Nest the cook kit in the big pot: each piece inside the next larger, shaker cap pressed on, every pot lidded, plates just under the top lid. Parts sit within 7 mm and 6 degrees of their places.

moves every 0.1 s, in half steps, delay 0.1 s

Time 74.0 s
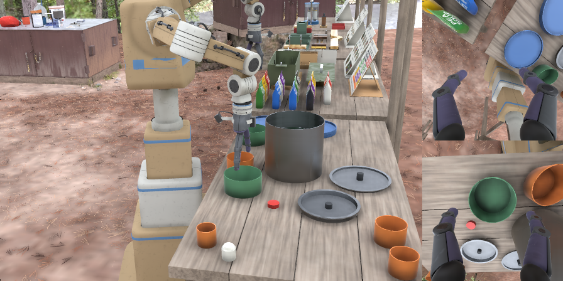C520 R522648605500600500531500595126t500426646i500573647e485551577 L547614789500600500539500408098t500558646i500443647e510524824

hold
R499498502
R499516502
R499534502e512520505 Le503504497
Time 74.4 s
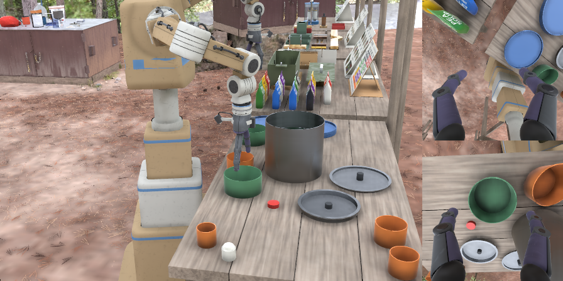C520 R522650605500600500531500595126t500426646i500573647e486551577 L547614789500600500539500408098t500558646i500443647e510524824

R498542501
R496544501t500505500i500495500
R497536503t500507501i500496501
R496526501t500511503i500483504
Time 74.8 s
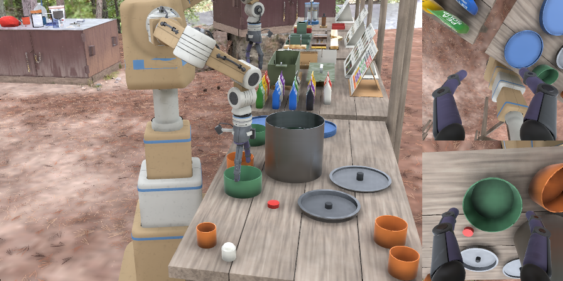C520 R522658605500600500531500595124t500429647i500570647e488555578 L547614789500600500539500408098t500558646i500443647e510524824

R498512501t500503499i500497499
R499502502502502499500t500500499i500501499
Rt500510502i500484503
R498496501500500500500t500522505i500465505
